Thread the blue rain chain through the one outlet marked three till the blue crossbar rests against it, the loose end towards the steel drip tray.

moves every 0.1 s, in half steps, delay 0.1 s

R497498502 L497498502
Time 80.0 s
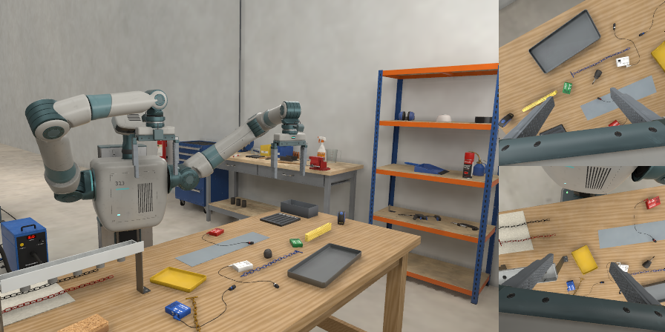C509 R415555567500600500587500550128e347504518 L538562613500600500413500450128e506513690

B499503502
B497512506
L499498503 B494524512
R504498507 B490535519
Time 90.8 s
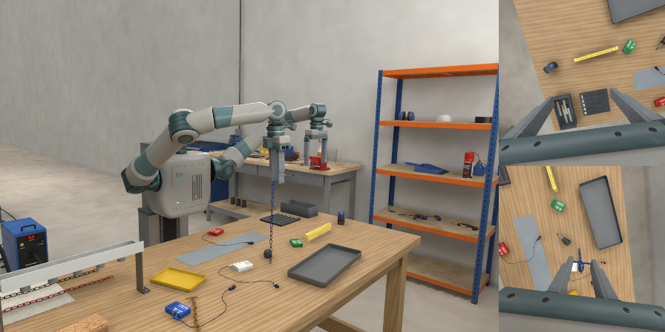C509 R524558583506600499541496409039e437509580 L581563705500600500427500432128e532513773

R468376477501526497500
R456376470499526498500
R442376462498526497500
R428378454498526497500e475456529
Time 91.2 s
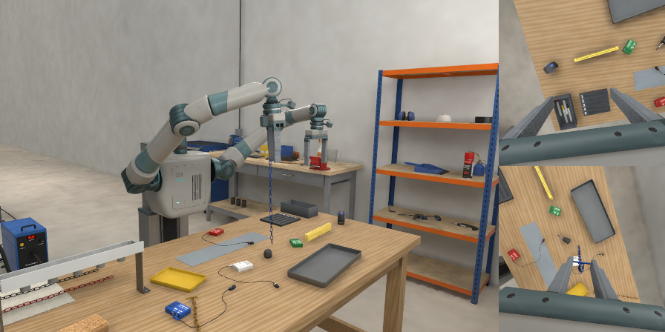C509 R520537579508600499528496404039e435502586 L581563705500600500427500431128e532513773

R413384445500526496500
R399394437501526497500
R386416426501524497500
R375438419501524497500
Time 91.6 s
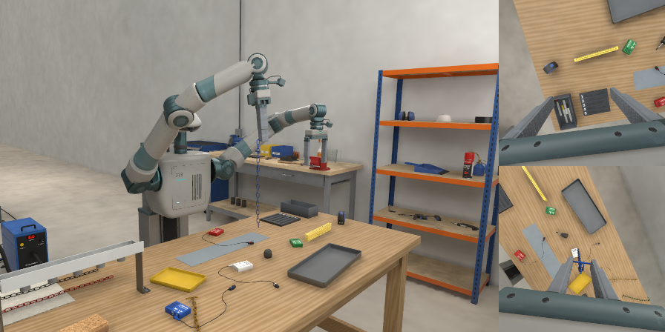C509 R506519571510599497513496401039e426495585 L581563705500600500427500432128e532513773

R367464414499526498500
R363482412501526497500e371474444
R362492413501526497500e367478449
R363496414501526497500e370488454
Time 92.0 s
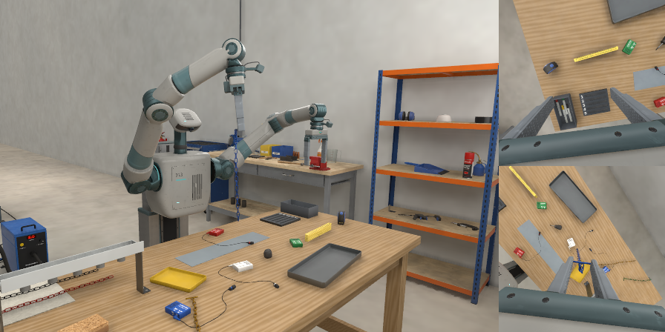C509 R485513556511599495498495400039e404490576 L581563705500600500427500432128e532513773

R363498414501526497500e379500454
R363500412501526497500
R362500410501526497500
R362498410501524497500
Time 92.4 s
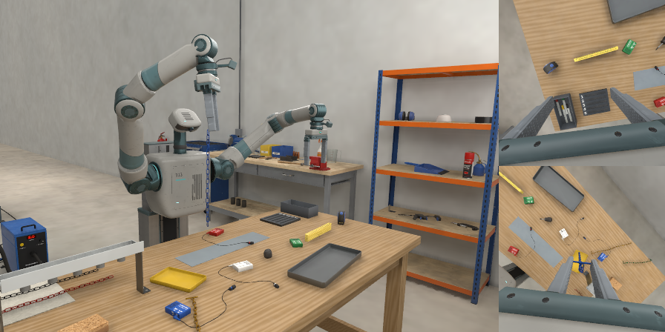C509 R463513542512599494484496401039e384491568 L581563705500600500427500432128e532513773

R362498413501524497500
R362498413499526498500e409520477
R362498413499526498500e415518483
R362498413499526498500
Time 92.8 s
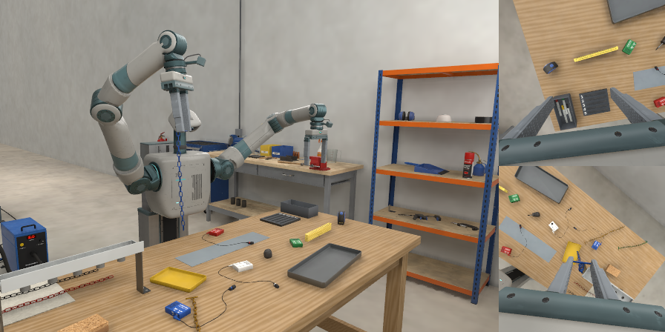C509 R441513527513599493470497405039e367494564 L581562705500600500427500432128e532513773

R362498413501526497500
R360498411501526497500e439518492
R360498411499526498500e446510500
R363498414499526498500e456504505
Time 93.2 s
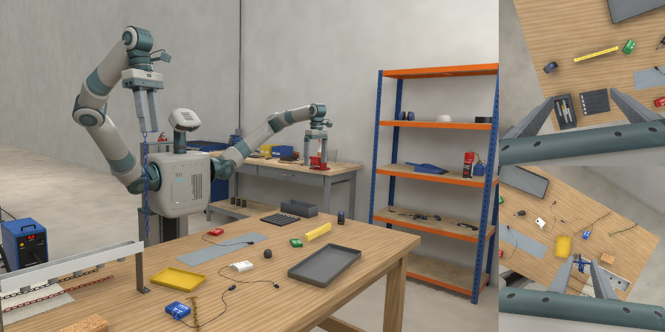C509 R419513513514599491456498410039e356497562 L581562705500600500427500431128e532513773

R370498419499526498500e468502505
R377498422499526498500e481502504
R388496430499524498500e495502503
R402496437497524499500e503500501
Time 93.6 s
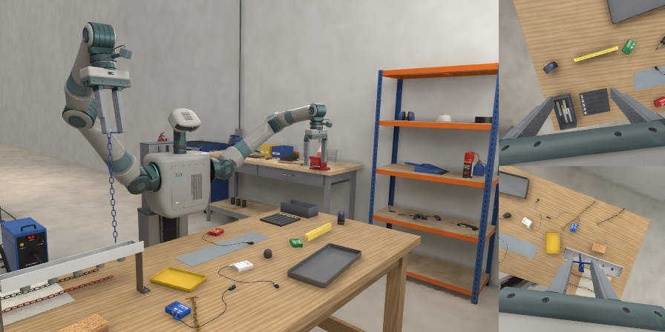C509 R398513499514598490443500418039e351498563 L581562705500600500427500431128e532513773

R417496447497522499500e511500498
R430496458497520499500e517498497
R445498467499514498500e523498496
R460498475500510500500e527500498
